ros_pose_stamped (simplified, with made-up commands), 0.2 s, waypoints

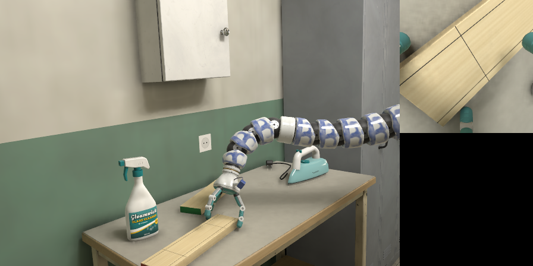R 714 486 44, -8 54 -84, 78 56 28, 126, tips 0 -71 146, 62 36 147, -62 36 147. Camera -58 1285 517, 71 -68 -16, -70 -72 -6
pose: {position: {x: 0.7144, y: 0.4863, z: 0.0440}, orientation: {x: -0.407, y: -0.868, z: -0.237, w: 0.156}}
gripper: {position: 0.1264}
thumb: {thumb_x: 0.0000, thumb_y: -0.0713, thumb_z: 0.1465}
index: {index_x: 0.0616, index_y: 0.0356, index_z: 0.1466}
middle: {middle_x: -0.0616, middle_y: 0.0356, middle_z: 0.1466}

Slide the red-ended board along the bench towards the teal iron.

pose: {position: {x: 0.7153, y: 0.4853, z: 0.0374}, orientation: {x: -0.408, y: -0.868, z: -0.238, w: 0.155}}
gripper: {position: 0.1042}
thumb: {thumb_x: 0.0000, thumb_y: -0.0606, thumb_z: 0.1464}
index: {index_x: 0.0504, index_y: 0.0295, index_z: 0.1465}
middle: {middle_x: -0.0509, middle_y: 0.0295, middle_z: 0.1465}
